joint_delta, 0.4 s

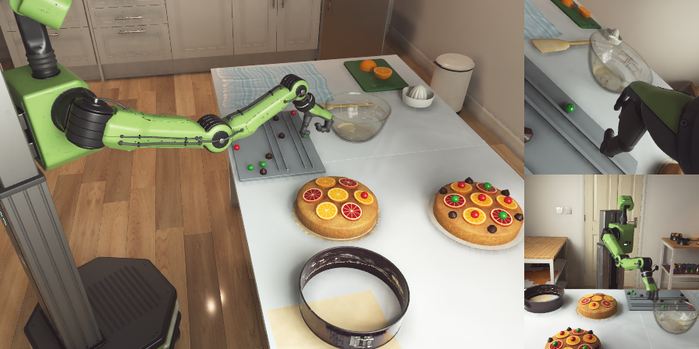R joints 63 12 47 -77 10, 746 -301 67, -5 2 -100, 94 -32 -5, 25, tips 16 19 106, 16 75 107, 6 43 74, -10 40 66. Torso joints 537. Base. Camera -259 -1182 907, 52 60 -61, 75 -66 0

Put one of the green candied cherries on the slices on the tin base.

R548441357608463501t500500500i500500500m500500499r500500500 B500500500
